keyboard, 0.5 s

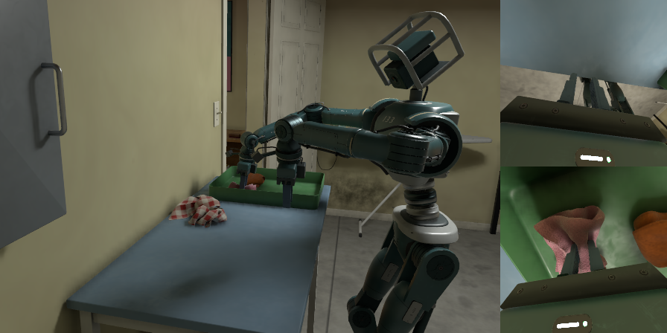R -21 532 1705, -12 99 1, 24 2 97, 18. L 110 379 1114, 3 99 17, 21 -17 96, 26. Base. Camera 561, 0 25 97, 100 -2 0

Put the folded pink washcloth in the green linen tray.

R> r21 s2 x9
